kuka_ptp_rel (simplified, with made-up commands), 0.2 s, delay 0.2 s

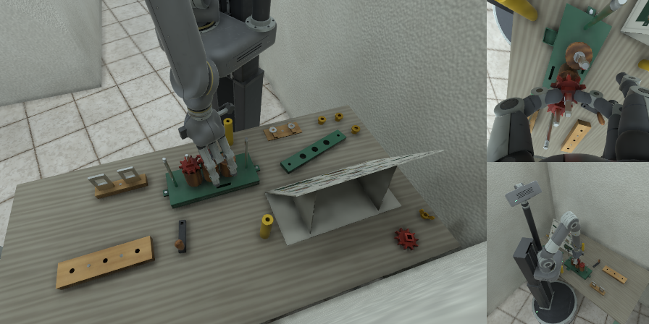R joints -31 31 18 141 -54 16 14, 280 246 163, 2 -1 -100, 20 98 0, 18, tips 0 -21 157, 30 95 176, 0 20 160, -30 95 177. Torso joints 877. Base. Camera 540 627 781, -42 -38 -83, -67 74 0

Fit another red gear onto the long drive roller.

PTP_REL {A1 -1.77, A2 1.02, A3 -1.95, A4 -0.30, A5 -0.80, A6 -1.43, A7 1.64}
GRIP(3.1)
